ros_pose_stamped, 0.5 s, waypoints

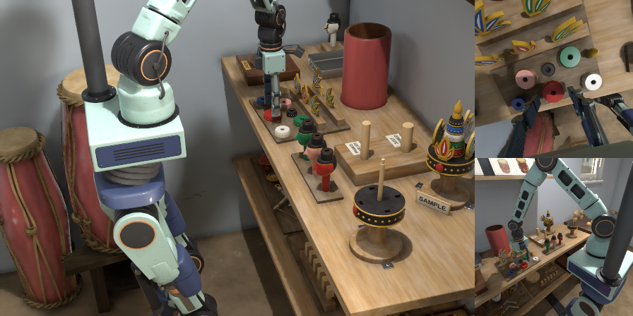R 413 255 60, 0 0 -100, -1 -100 0, 68. Base. Camera -64 -1462 1045, 17 82 -55, 97 -23 -4
pose: {position: {x: 0.4133, y: 0.2551, z: 0.0601}, orientation: {x: -1.000, y: 0.004, z: -0.002, w: 0.001}}
gripper: {position: 0.0685}
base: {forward: 0.0000, left: 0.0000, turn_left: 0.000}

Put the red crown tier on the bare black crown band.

pose: {position: {x: 0.4140, y: 0.2555, z: 0.0363}, orientation: {x: -1.000, y: 0.005, z: -0.003, w: 0.001}}
base: {forward: -0.0001, left: 0.0000, turn_left: 0.000}
